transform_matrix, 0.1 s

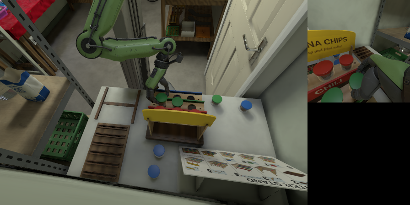R 221 -421 169, 37 -22 -90, -63 -77 -7, 45, tips 15 16 124, 24 75 125, 6 76 125, -10 43 56. Base. Camera 336 -775 741, -21 48 -85, 95 31 -6
matrix: 0.681 -0.633 0.368 0.221 -0.600 -0.770 -0.215 -0.421 0.420 -0.074 -0.905 0.169; gripper: 0.045; thumb: 0.015 0.016 0.124; index: 0.024 0.075 0.125; middle: 0.006 0.076 0.125; ring: -0.010 0.043 0.056
base: 0.000 0.000 0.000

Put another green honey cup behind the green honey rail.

matrix: 0.668 -0.645 0.373 0.221 -0.612 -0.760 -0.218 -0.421 0.424 -0.083 -0.902 0.166; gripper: 0.030; thumb: 0.015 0.028 0.122; index: 0.023 0.070 0.124; middle: 0.006 0.071 0.123
